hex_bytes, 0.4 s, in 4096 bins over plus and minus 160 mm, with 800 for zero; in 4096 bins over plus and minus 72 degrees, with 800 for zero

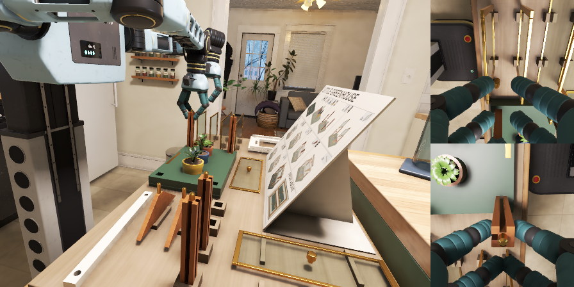R -64 144 760, -2 100 0, -97 -2 23, 12, tips 19 -13 131, 19 15 131, -19 7 128, -19 -5 128. L -23 103 903, -4 98 -17, 97 0 -23, 14, tips 19 15 131, 19 -15 131, -19 -15 131, -19 15 131. Base. Camera 295, 2 30 95, 100 -7 0

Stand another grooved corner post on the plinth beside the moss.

800800800800800800FF18007F380680081981280080D8068007F38068986F79497D18ED7F9DE9800800800800800800800800800800800800800800800
